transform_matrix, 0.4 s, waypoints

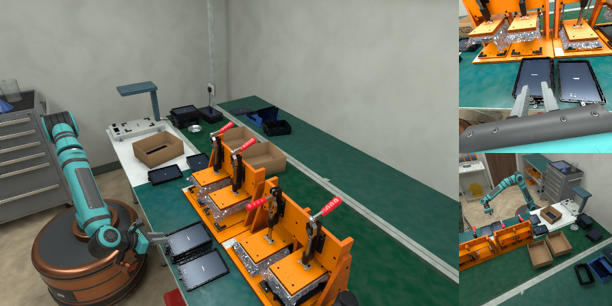R 305 -680 119, 84 12 -53, 18 -98 7, 25. Base. Camera 168 -1445 967, 42 73 -54, 86 -51 -1
matrix: 0.509 0.183 0.841 0.305 0.157 -0.980 0.119 -0.680 0.846 0.071 -0.528 0.119; gripper: 0.025
base: 0.000 0.000 0.000

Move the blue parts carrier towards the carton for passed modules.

matrix: 0.261 -0.053 0.964 0.266 -0.017 -0.999 -0.050 -0.800 0.965 -0.003 -0.262 0.040
base: 0.000 0.000 -0.001
